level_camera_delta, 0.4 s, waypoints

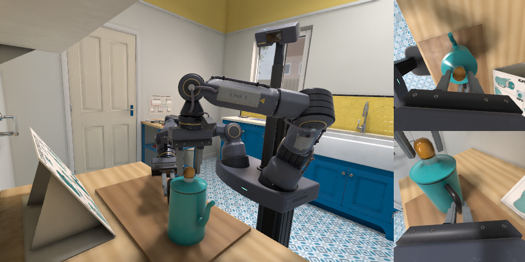R -73 308 571, 19 58 -79, -98 4 -20, 12. L -12 206 507, 0 100 0, -92 0 -40, 41. Base. Camera 409, 1 18 98, 100 -5 0

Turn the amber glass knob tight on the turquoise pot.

R500500500500501501488 L500500499500398500500 B500500500
